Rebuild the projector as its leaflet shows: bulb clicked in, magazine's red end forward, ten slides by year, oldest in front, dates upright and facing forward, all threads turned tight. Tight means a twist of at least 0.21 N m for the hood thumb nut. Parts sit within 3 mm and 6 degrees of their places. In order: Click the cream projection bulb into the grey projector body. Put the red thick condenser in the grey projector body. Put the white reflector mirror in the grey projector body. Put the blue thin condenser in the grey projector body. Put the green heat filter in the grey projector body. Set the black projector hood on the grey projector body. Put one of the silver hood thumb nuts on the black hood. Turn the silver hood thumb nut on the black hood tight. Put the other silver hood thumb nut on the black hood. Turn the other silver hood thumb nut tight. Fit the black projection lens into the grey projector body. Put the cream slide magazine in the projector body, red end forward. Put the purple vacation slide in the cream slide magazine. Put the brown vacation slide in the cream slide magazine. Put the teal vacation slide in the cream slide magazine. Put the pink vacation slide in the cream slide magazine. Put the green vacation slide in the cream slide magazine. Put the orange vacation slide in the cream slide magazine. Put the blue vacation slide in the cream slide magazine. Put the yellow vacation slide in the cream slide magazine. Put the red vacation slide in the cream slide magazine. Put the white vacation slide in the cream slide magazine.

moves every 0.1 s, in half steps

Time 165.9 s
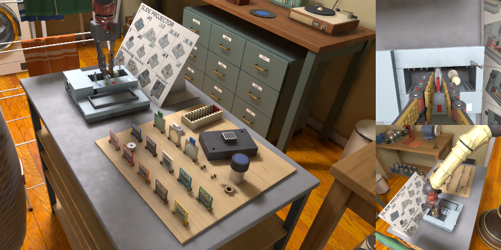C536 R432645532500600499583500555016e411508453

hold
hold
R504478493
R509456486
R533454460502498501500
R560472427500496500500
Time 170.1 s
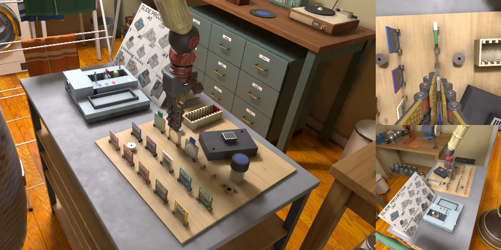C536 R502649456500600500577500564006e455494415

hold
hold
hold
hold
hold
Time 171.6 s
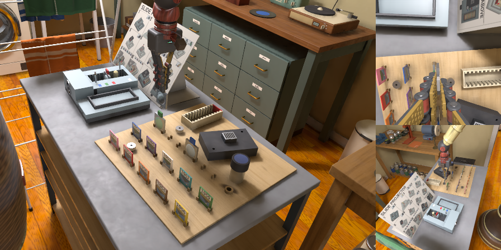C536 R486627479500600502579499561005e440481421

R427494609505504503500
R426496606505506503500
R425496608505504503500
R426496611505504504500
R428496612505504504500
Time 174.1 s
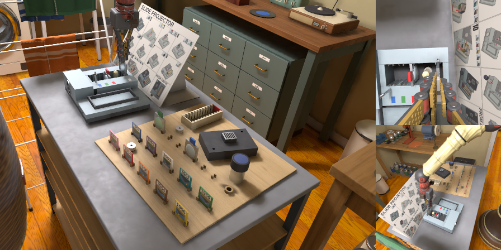C536 R447634539495600507583501555005e420506451

R496506500495500496500
R495506502495500496500
R496504503494500495500
R496504503494500495500
R496506500495500496500
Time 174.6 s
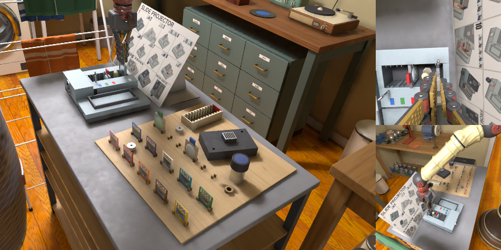C536 R446637540499600502583500555005e418511453

R496506500497500496500
R498504499
R499506497
R499508497
R499508497
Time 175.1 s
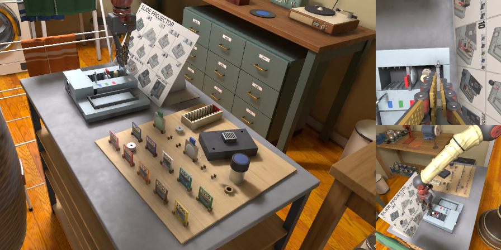C536 R446640541500600500583500555005e418514455

R499506497500500500500
R499506497
R499506497
R499508497
R499508497
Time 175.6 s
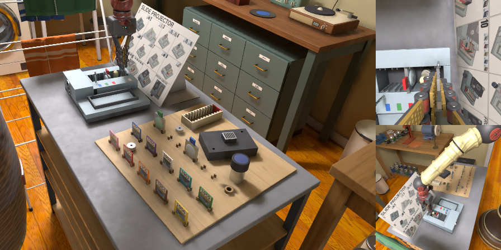C536 R446643541500600500583500555005e418517455

R499508497
R499506497
R499506497
R499506497
R499504497
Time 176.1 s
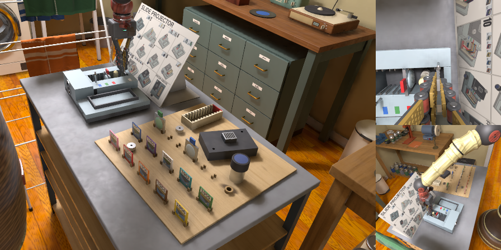C536 R446645541500600500583500555005e418519456

R499496497
hold
hold
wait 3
R499496497500500500510
hold
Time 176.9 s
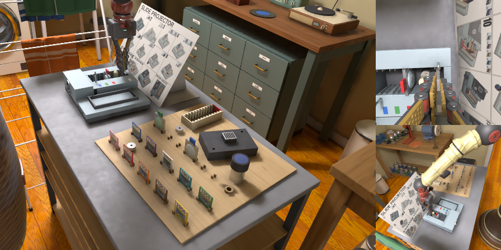C536 R446645541500600500583500555005e418519456

hold
hold
hold
R498494495
R500486491
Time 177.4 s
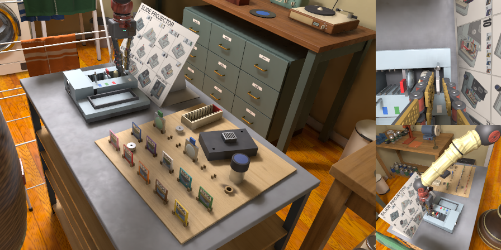C536 R446645541500600500583500555016e418518456

R505464485
R520452468
R545462431500498500500
R566484396500496500500
R575494383500496500500
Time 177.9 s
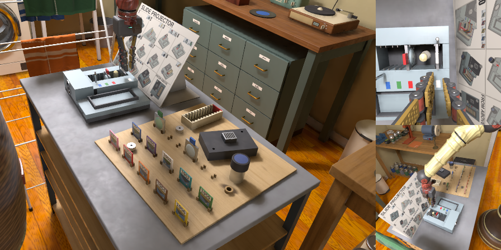C536 R454639528500600500583500556016e423505449

R577494384500496500500
R575494383
R574494385498496499500
R574494385498496499500
R575494383498496499500
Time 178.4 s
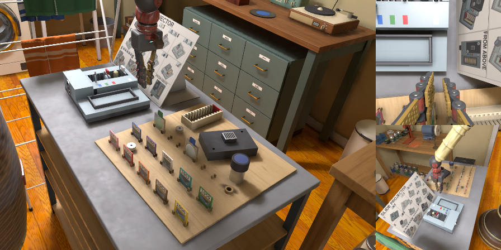C536 R472638502500600501581500559016e435494435

R576494381
R577494384498496499500
R575494383498496499500
R574494385498496499500
R574496385
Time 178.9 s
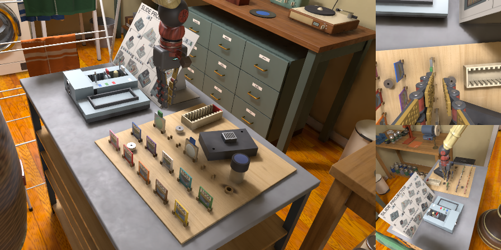C536 R495638470499600501579500562016e448488419

R575496387498496499500
R572494393
R563496404
R550498420499498497500
R535504442
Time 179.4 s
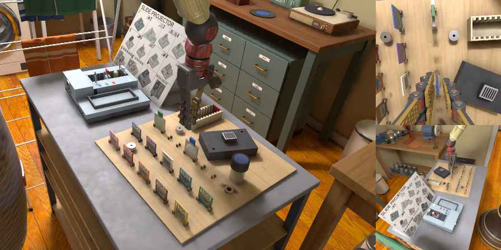C536 R511638446499600501578500563016e458486405

R520514468
R509518486
R502512496
hold
hold
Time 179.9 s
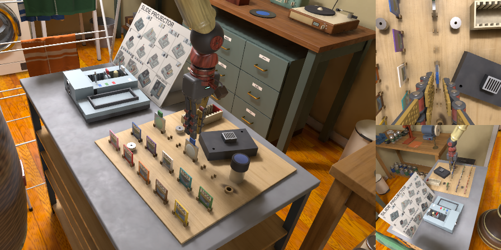C536 R515641440500600500577500564016e461489404

hold
hold
R497508496
R497520496499498502500
R497528496
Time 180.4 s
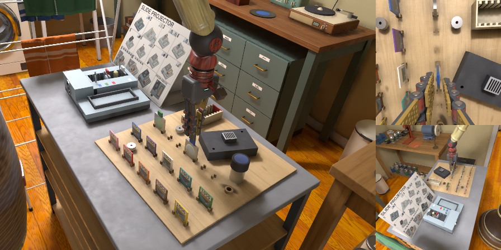C536 R515643440500600500577500564016e461490404

R498526499
R497522496
R497514496
R499506497
hold
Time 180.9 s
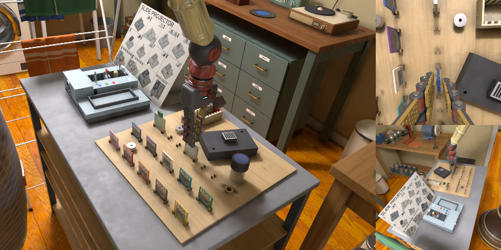C536 R515649440499600500577500564016e463495405

hold
R499496497502500501484
hold
hold
hold
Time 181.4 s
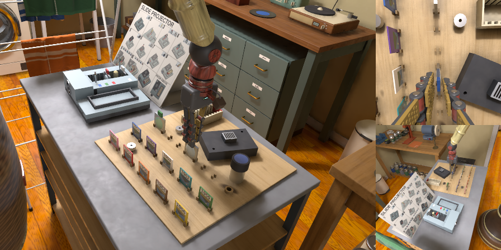C536 R515649440499600501577500564014e463495405

hold
hold
hold
hold
hold
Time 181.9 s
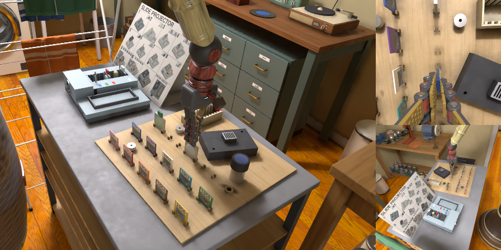C536 R515649440499600500577500564005e463495405

hold
hold
hold
R497470501
R489444508
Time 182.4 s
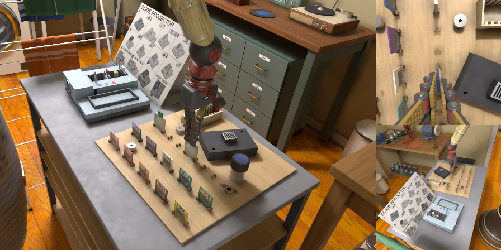C536 R515648440499600501577500564005e463493405

R459438534498502499500
R425452562
R406466583497502501500
R403470590497502501500
R403476590496504503500
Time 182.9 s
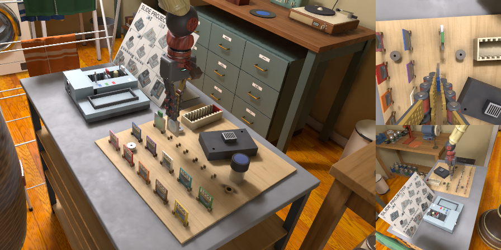C536 R497636456500600498578501563005e449484413

R403474589
R402474586499504502500
R401472585
R400472587500504500500
R402472588498504499500
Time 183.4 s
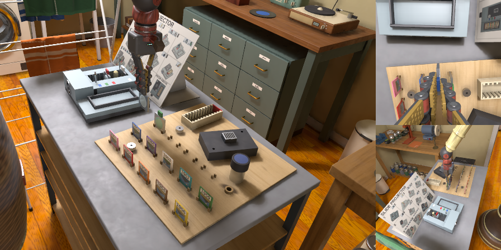C536 R474631477500600496579502561005e433480425

R402474588
R403474589498502499500
R403474589500504500500
R402474588500504500500
R402474586498504499500
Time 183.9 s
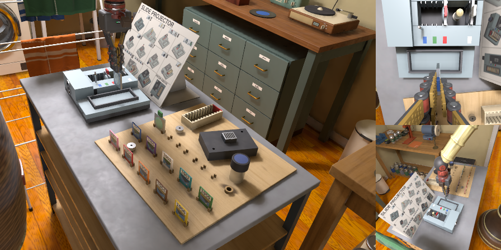C536 R448626500502600494581502558005e417481436

R404472587
R408476580499502497500
R418480573501504498500
R434500557501504498500
R451520541
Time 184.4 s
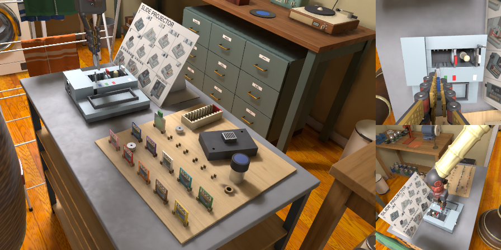C536 R423621523504600492583501555005e404487445

R474540521
R493544505
R500538496
R500522496503500499500
R499506497
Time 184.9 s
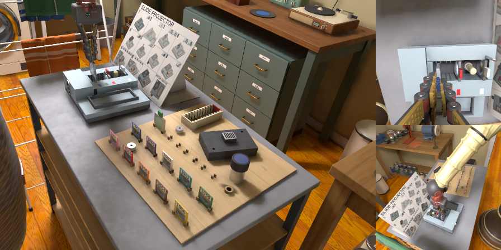C536 R420631526504600493583501555005e402495450

hold
hold
hold
hold
R501498498
R501502498497500501500
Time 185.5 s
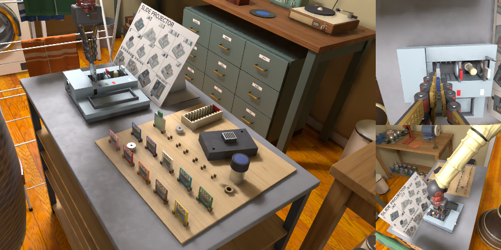C536 R420632526504600493583500555005e402495450

R499504497
R499504497
R498504499
R496504498
R497502496502500501500
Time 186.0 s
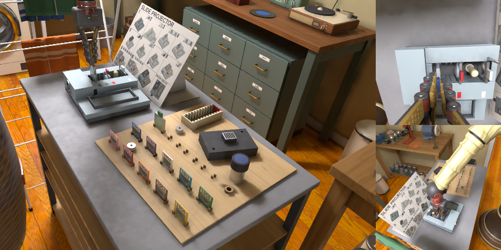C536 R420634526504600491583501555005e402498451

R500502496504500502500
R501504494507500504500
R502506492506500505500
R504504493506500505500
R504504493506500505500
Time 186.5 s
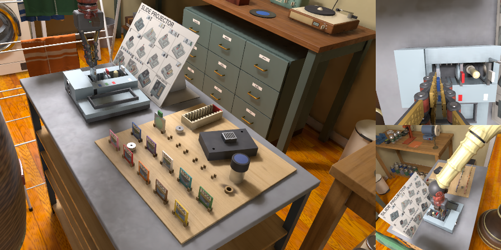C536 R420636525501600496583502555005e404497450

R502506492507500504500
R502506492505500503500
R500506496
R499508497
R499508497
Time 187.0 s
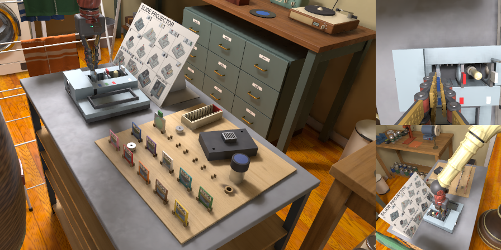C536 R421639525499600499583501555005e405497449

R499508497
R500506496
R500506496
R499506497
R499506497
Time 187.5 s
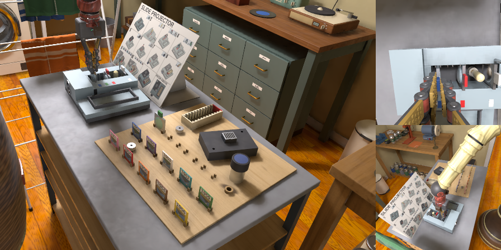C536 R421642524499600499583501555005e406499450

R499506497
R497508496
R498508495
R500508496
R499506497
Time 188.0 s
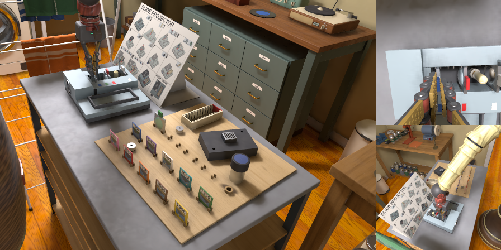C536 R421645524499600499583501555005e406501451

R499504497
hold
hold
R499496497
hold
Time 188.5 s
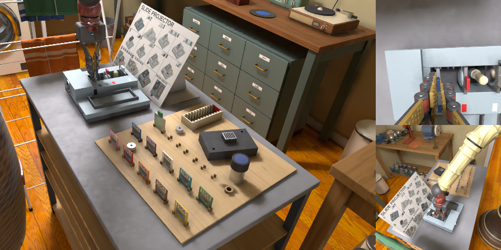C536 R421645525499600500583501555005e406502451

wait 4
R499494497
hold
R499496497500500500510
hold
hold
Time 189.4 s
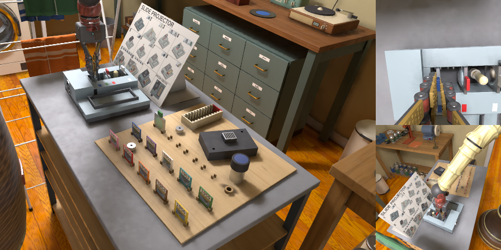C536 R421645525499600499583502555006e406502451

hold
hold
hold
R499490497
R499470497
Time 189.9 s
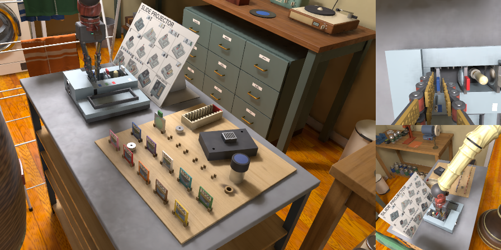C536 R421645525499600499583502555016e406502451

R504446493
R525428476
R551426454500498500500
R582454433500496500500
R599488419500494500500
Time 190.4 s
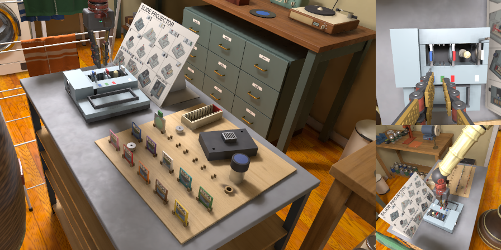C536 R433631515499600500582501557016e411488443

R606510411500494500500
R606508414
R605506413499496497500
R603506412499494497500
R604508410
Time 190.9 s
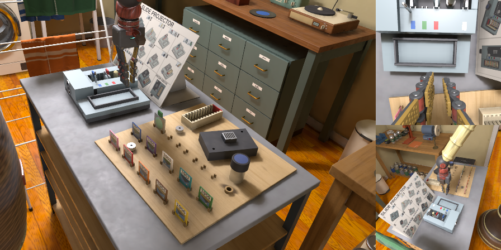C536 R461634493499600501579501561016e427485433

R605506413499496497500
R600508418499496497500
R590508426498494499500
R573508438
R558510450499498497500
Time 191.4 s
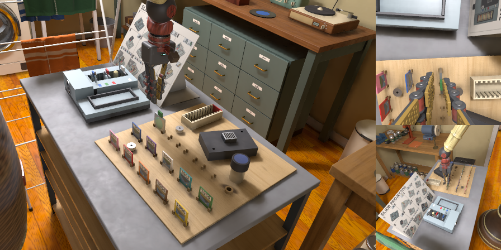C536 R483637476498600500577501564016e441486423

R535516470
R514520485501498498500
R502514496
hold
hold
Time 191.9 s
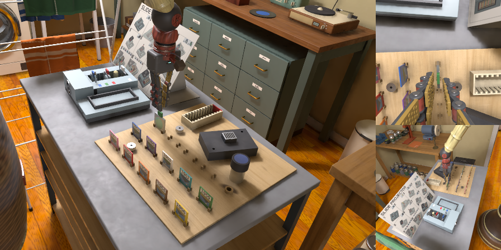C536 R488641473499600501577500564016e445489422

hold
R500506496
R499518497499502497500
R499528497
R498526499
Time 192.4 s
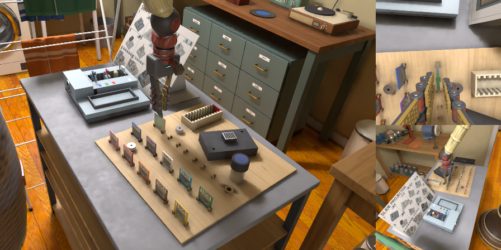C536 R488645472500600500577500564016e445492423

R499522497
R499514497
hold
hold
R499496497502500501484
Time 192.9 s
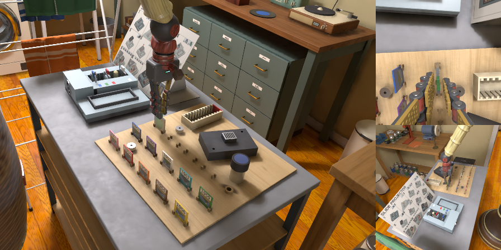C536 R488648472501600500577500564016e446495424

hold
hold
hold
hold
hold
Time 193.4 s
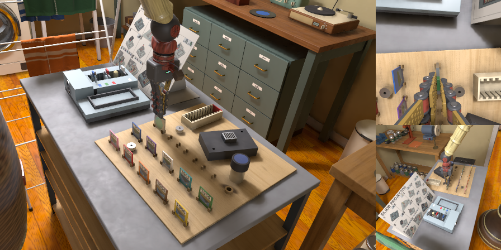C536 R488649472500600501577500564006e447495424

hold
hold
hold
hold
hold
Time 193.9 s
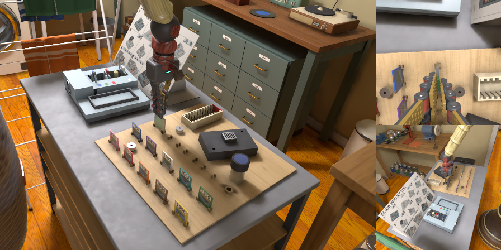C536 R488649472500600501577500564005e447495424

hold
R499472497
R492448503
R470434525498502499500
R441440549
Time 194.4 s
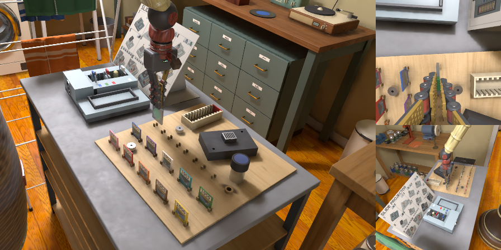C536 R484639476501600500578499563005e443489423

R420456572496502500500
R411470581496504500500
R409478582496504500500
R409476582497504501500
R410474581497504501500
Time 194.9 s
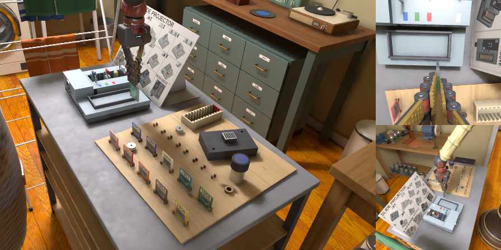C536 R461633497501600496580501560005e428487434

R410474581498504499500
R410476581498504499500
R409476582498504499500
R410478581499506497500
R416478577499506497500
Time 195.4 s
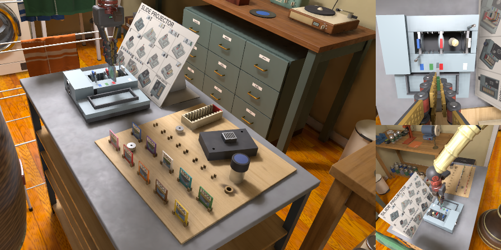C536 R440628516503600493582501557005e413490444

R426482566499504497500
R437486556499504497500
R458506535
R476522517
R492528503
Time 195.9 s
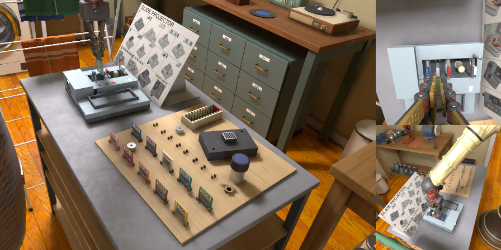C536 R426629529505599491584500555005e405497451

R498518499
R499506497
hold
hold
hold
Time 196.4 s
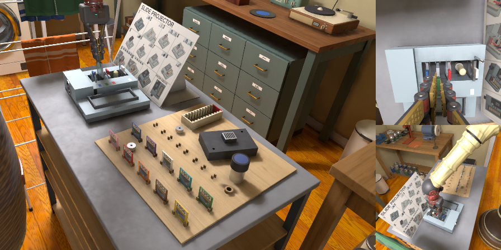C536 R425631529505600492584500555005e405499451

hold
R500498496500498500500
R498502495503494499500
R496504494
R498502495
R498500499
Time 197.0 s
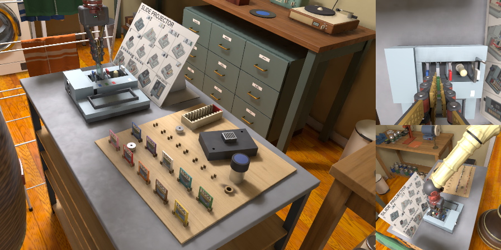C536 R425633529506600493582499557005e405499451

R497502501
R498504499502500501500
R500504496504500502500
R501504494506500505500
R502502492508500506500
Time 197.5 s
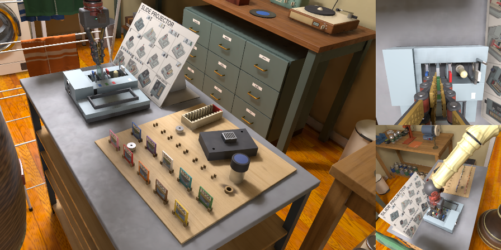C536 R426635529504600495582499557005e405499451

R502506492508500506500
R502508492507500504500
R501508494505500503500
R501506494505498503500
R501504494
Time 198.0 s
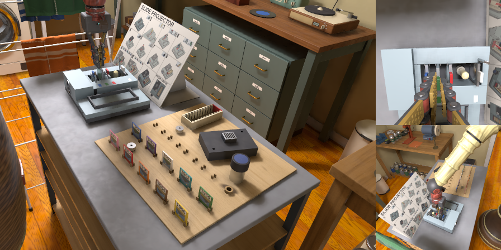C536 R426637528501600501582499557005e407498449

R500508496
R499510497
R499510497
R499508497
R500508496
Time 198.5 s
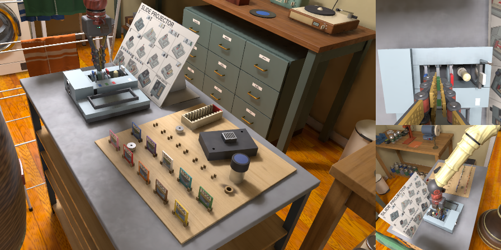C536 R426640528500600501582499557005e408500450

R498508495
R497508496
R499508497
R499508497
R499508497
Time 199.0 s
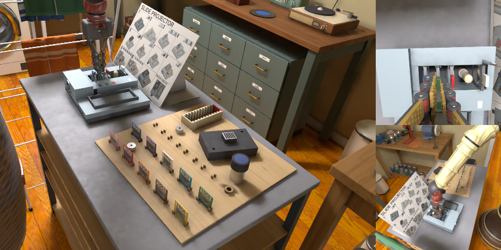C536 R426643528500600501582499557005e408502451

R499508497
R497508496
R498506495
hold
R500496496
